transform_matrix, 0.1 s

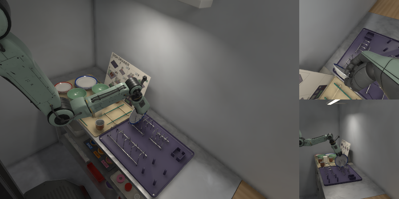R 650 -27 994, 26 66 -70, 32 -74 -59, 9, tips 19 43 148, 31 71 150, 8 70 149, -13 51 69. Base. Camera 60 -622 1729, 59 51 -63, 74 -65 16
matrix: 0.912 0.320 0.257 0.650 0.075 -0.745 0.663 -0.027 0.404 -0.585 -0.703 0.994; gripper: 0.009; thumb: 0.019 0.043 0.148; index: 0.031 0.071 0.150; middle: 0.008 0.070 0.149; ring: -0.013 0.051 0.069
base: 0.000 0.000 0.000

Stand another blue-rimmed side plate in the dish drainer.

matrix: 0.912 0.321 0.256 0.649 0.076 -0.745 0.663 -0.027 0.403 -0.586 -0.703 1.013; gripper: 0.013; thumb: 0.019 0.041 0.149; index: 0.031 0.072 0.150; middle: 0.008 0.073 0.149; ring: -0.013 0.050 0.075
base: 0.000 0.000 0.001
